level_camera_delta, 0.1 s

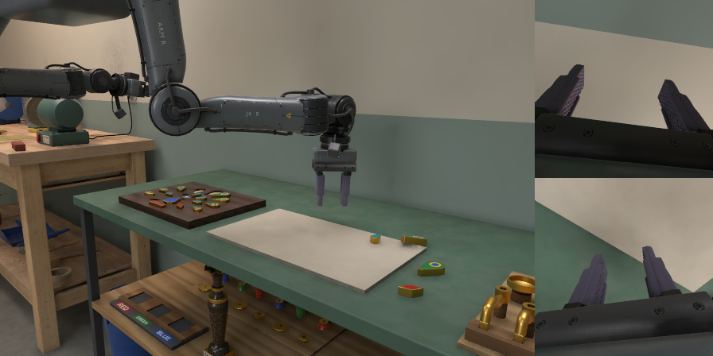R 154 257 932, -1 100 0, -100 -1 -2, 46. L -371 18 1392, 63 17 76, -77 -4 64, 94. Base. Camera 323, 0 21 98, 100 -1 0

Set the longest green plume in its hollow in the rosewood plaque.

R556499469496540501500 L500500500 B500500500
